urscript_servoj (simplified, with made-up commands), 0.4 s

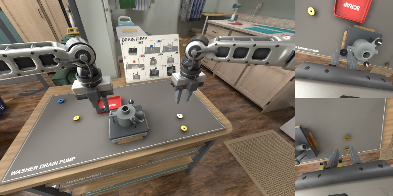R joints 103 50 -104 104 -83 84 -132, 443 -222 143, 0 0 -100, 7 -100 0, 33. L joints 98 31 -97 99 -83 86 -108, 443 100 150, 0 0 -100, 8 -100 0, 23. Torso joints 367. Base. Camera 122 -15 467, 73 -13 -67, -18 -98 0
right: servoj([1.7924, 0.8727, -1.8194, 1.8158, -1.4539, 1.4574, -2.2960])
right: rq_move(178)
left: servoj([1.7190, 0.5417, -1.6992, 1.7267, -1.4555, 1.4955, -1.8935])
left: rq_move(202)
set_torso([0.367])
set_base([0.000, 0.000, 0.0000])

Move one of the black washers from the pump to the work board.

right: servoj([1.7956, 0.6579, -1.8006, 1.8525, -1.4274, 1.4309, -2.0506])
left: servoj([1.6997, 0.7703, -1.7692, 1.8294, -1.5097, 1.4398, -2.0196])
left: rq_move(213)
